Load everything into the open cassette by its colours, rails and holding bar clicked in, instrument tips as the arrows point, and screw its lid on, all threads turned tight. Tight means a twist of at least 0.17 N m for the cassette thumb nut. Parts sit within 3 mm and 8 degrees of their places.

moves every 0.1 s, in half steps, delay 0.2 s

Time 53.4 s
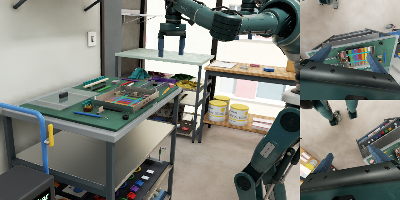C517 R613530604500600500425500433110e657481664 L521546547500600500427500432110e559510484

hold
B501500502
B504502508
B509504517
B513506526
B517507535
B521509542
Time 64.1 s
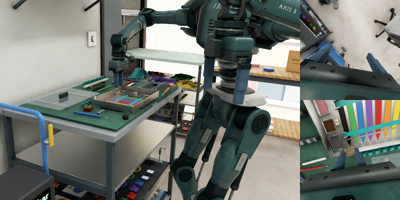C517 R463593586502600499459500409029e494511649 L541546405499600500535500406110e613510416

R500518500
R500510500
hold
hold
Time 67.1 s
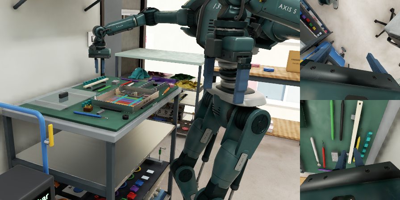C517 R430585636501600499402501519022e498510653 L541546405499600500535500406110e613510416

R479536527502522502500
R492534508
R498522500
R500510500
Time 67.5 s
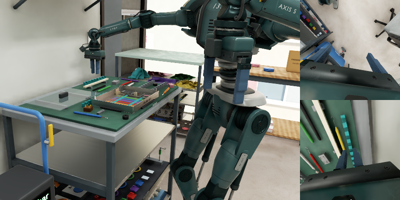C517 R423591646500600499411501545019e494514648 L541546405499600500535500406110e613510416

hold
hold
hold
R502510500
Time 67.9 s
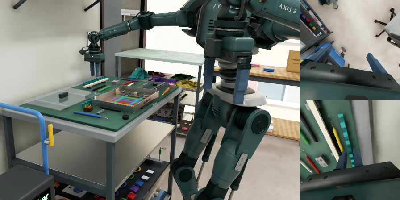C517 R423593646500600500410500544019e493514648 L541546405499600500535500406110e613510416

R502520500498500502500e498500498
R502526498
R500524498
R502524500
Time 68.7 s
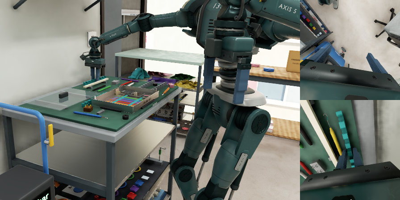C517 R423601646499600499410500544019e492517646 L541546405499600500535500406110e613510416

R500500500500500500481
hold
hold
hold
hold
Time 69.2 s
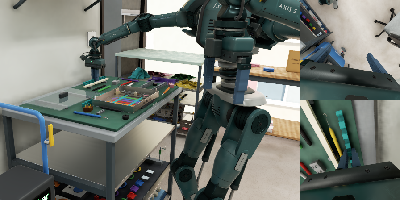C517 R423601645499600499410499544011e492517646 L541546405499600500535500406110e613510416

hold
R500482500
R500462498
R502440498
R506430490
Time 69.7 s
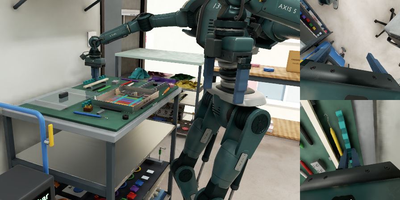C517 R423597645499600499410499544011e493515648 L541546405499600500535500406110e613510416

R517446467
R531472438
R544490412500498500500
R554496395
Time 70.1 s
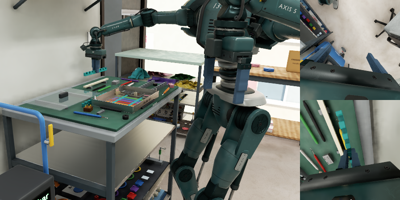C517 R428586636499600499410499544011e497510653 L541546405499600500535500406110e613510416

R556498387
R558500386
R558500386500498498500e482492484
R558500386
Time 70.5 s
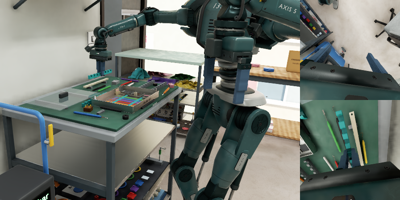C517 R440586611499600500410499543011e499509654 L541546405499600500535500406110e613510416

R558500386
R560502386500498498500
R558500386
R556500387e458498442
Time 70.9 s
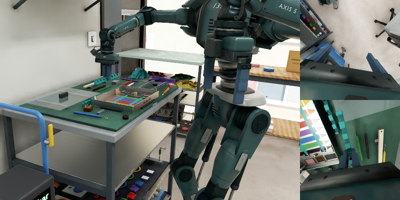C517 R451586590500600500409500542011e492508647 L541546405499600500535500406110e613510416

R554502394498498498500
R550506405
R536526432
R519544459
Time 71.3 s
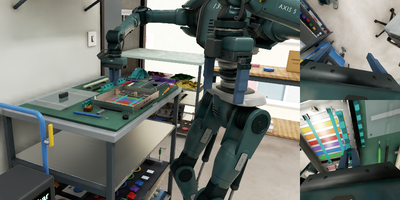C517 R462586567500600500409500541011e484509635 L541546405499600500535500406110e613510416

R509548484500500500500
R503540495
R500522502
R500508502
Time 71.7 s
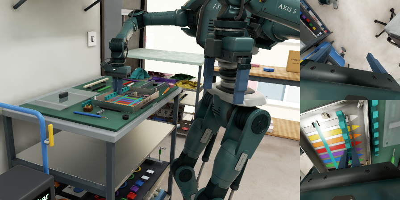C517 R465596561500600500409500541011e482514629 L541546405499600500535500406110e613510416

hold
hold
R498500500
hold
hold
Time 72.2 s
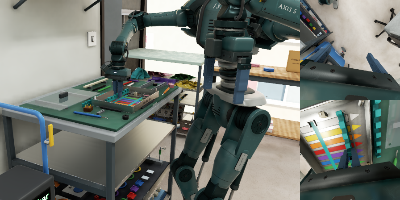C517 R465597562500600500409500541011e482514629 L541546405499600500535500406110e613510416

hold
R499504496491500488500
R497506495484500475500
R498508498487500478500
R500506500493500487500
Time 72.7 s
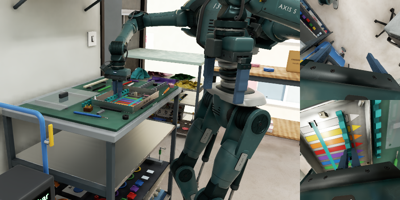C517 R464597561509599494409511541011e482515630 L541546405499600500535500406110e613510416

R501504504
R503502505
R503502505502500500500
R500504502
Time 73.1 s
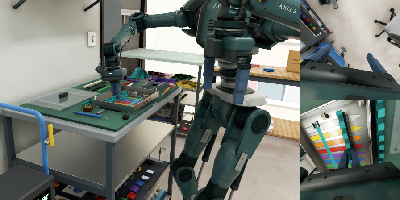C517 R464598561515598491410517540011e483517631 L541546405499600500535500406110e613510416

R498504500
R496502501502500502500
R496502501507500513500
R498504500509500523500
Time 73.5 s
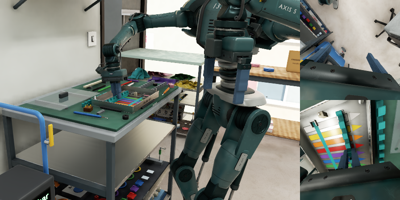C517 R464599562515599492410517540011e483517630 L541546405499600500535500406110e613510416

R498506498509500521500e493486489
R500506498505500513500
R500506500504500507500
R500502500
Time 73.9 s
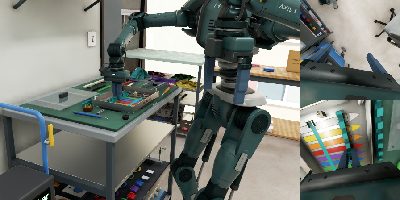C517 R464600562502600498409502541011e481515628 L541546405499600500535500406110e613511416

hold
hold
R498510500
R500518500
R500524500
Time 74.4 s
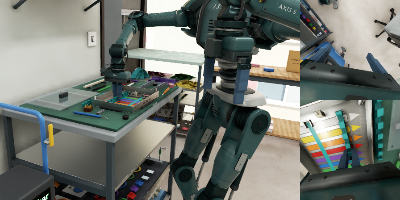C517 R464600562500600499409500541011e481515628 L541546405499600500535500406110e613511416

R498528500
R498530500
hold
hold
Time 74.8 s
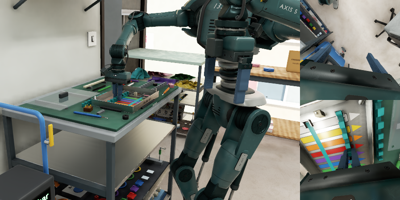C517 R464600562500600499409500541011e481515628 L541545405499600500535500406110e613511416

R498520500
R498512500
R498502500
R498496500
hold
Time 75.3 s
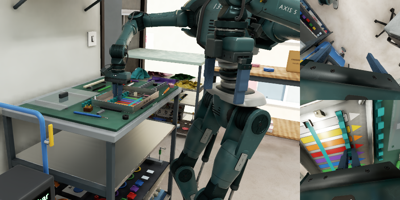C517 R464600562500600499409500541011e481515628 L541546405499600500535500406110e613511416

R498494498
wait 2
R498496498498500500510
R498498500498500500508
R500500500
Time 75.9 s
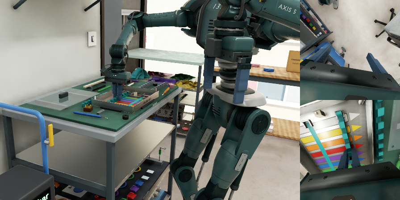C517 R464600562500600499409500541011e481515628 L541545405499600500535500406110e613511416

hold
hold
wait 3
R500488500
R500470500
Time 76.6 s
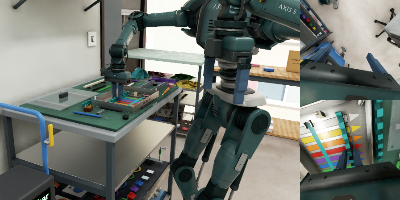C517 R464600562500600499409500541019e481515628 L541546405499600500535500406110e613511416

R498446500
R494432499
R476442495
R453466492502498500500
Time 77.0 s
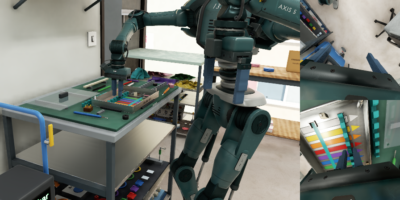C517 R464592562500600498409500541019e482511630 L541546405499600500535500406110e613511416

R425486486502496500500
R408498482502494500500
R416510484
R438520487500498500500
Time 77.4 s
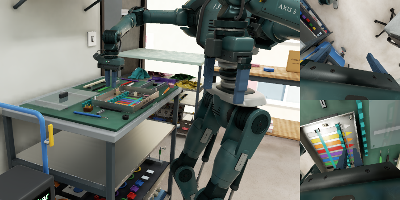C517 R449585559500600499408500538019e479510624 L541546405499600500535500406110e613511416

R464528494
R485528497e496506484
R496518501
R498506500
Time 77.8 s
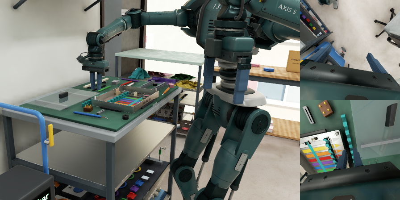C517 R440589557500600499407501537019e478512618 L541546405499600500535500406110e613510416

hold
hold
hold
R502510500500498500500
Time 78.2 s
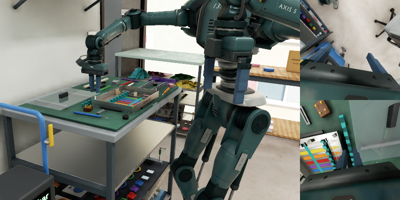C517 R440591557500600499407500538019e478512617 L541546405499600500535500406110e613510416

R500520500
R500526500
R500526500
R500526500
R500522500
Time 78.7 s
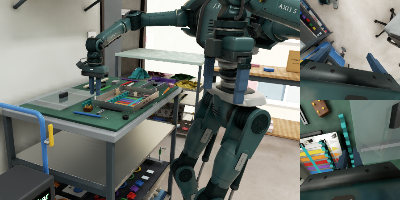C517 R440596557500600499407500537019e478515616 L541546405499600500535500406110e613510416

R500512500
hold
hold
R500500500500500500481
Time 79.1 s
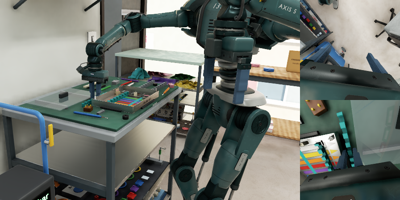C517 R440599557500600499407500537019e478516616 L541546405499600500535500406110e613510416

hold
hold
hold
hold
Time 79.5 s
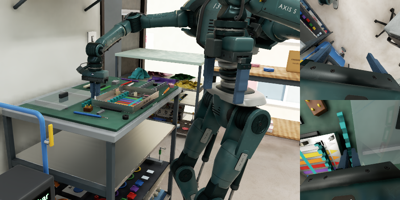C517 R440599557500600499407500537011e478516616 L541546405499600500535500406110e613510416

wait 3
R500482500
R502462500
R504438499
R514428499
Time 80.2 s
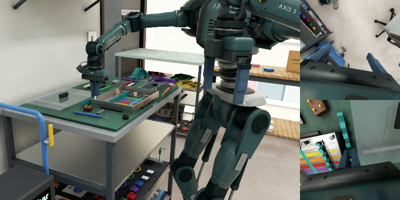C517 R440595557500600499407500537011e478514617 L541546405499600500535500406110e613510416

R546446496
R579474495500502500500
R607492492502504500500
R623498491
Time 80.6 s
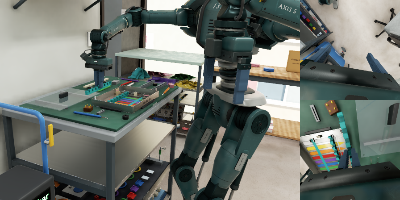C517 R449584556499600499407500537011e479509622 L541546405499600500535500406110e613510416

R627500490500504498500e505496511
R617506492500504498500e501496504
R587526495
R552546496500502498500
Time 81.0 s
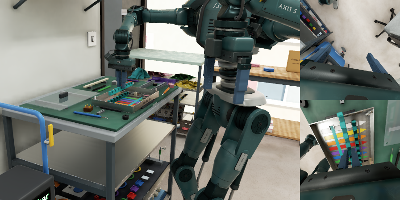C517 R475584554499600500408500540011e480508626 L541545405499600500535500406110e613510416

R524550497
R508542498
R500524500
hold
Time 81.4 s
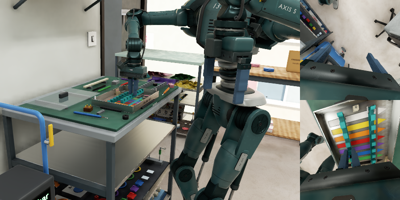C517 R483594554500600500409500541011e479513623 L541546405499600500535500406110e613510416

R500500500
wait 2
R500504498493500487500
R499506496484500475500
R497506497487500478500
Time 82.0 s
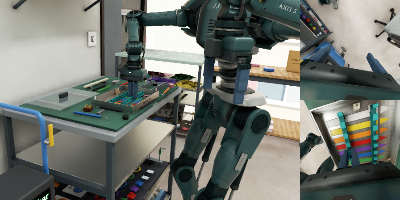C517 R483595553504600498409504541011e480514624 L541546405499600500535500406110e613510416

R498506498493500487500
R501504504
R502502508
R501502506
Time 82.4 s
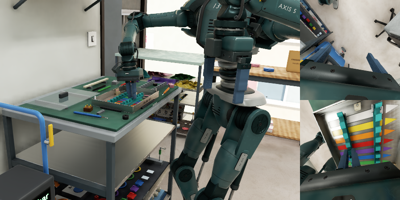C517 R482596553515598491410517540011e481516628 L541546405499600500535500406110e613510416

R500504502502500500500
R498504500
R496504501503498503500
R498504500505498513500
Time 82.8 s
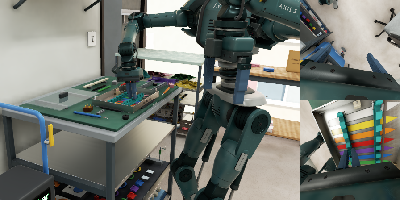C517 R482597554515598492410517540011e481516627 L541546405499600500535500406110e613510416

R500504498509500523500
R500506498509500521500
R500506498505500513500
R500502500504500507500
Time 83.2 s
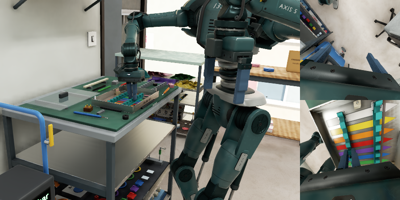C517 R482598554503600498409504540011e480515624 L541546405499600500535500406110e613510416

R500500500
R500500500500500502500
hold
hold
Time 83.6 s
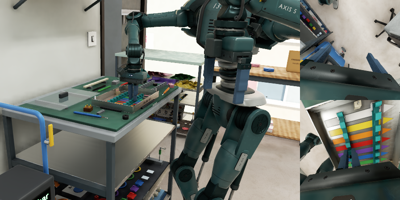C517 R482598554500600499409500540011e480515623 L541546405499600500535500406110e613510416

R500510500
R500518500
R500524500e498506492
R500530500
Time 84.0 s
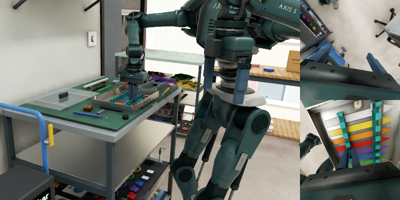C517 R482598554500600499409500540011e480515623 L541545405499600500535500406110e613510416

hold
hold
R500520500
R500512500
R500504500
